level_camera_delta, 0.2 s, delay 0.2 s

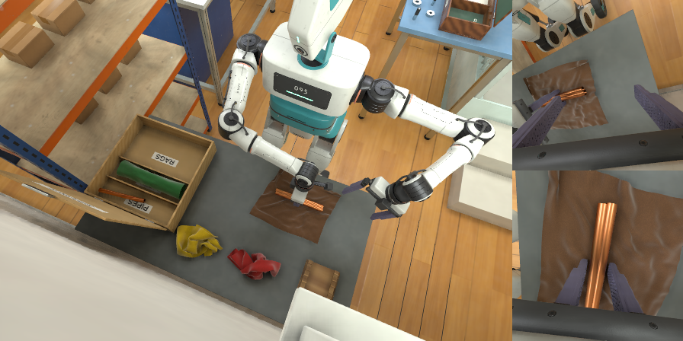R 149 1165 391, 0 100 0, -39 0 -92, 37. L 351 1038 329, -32 94 13, 74 33 -59, 128. Base. Camera 1983, -2 91 41, 100 2 0

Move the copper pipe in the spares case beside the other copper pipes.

R500471500500500500500 B500500500
